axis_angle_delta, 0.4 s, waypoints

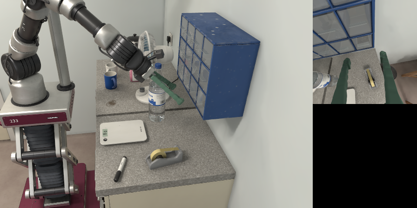R 396 611 344, 1 74 -68, 100 -1 1, 96. Camera 1214 371 827, -83 17 -53, 18 98 3

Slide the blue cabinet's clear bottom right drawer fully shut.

position: 0.0 -0.8 0.2; rotation: -0.77 0.41 0.49 0.5
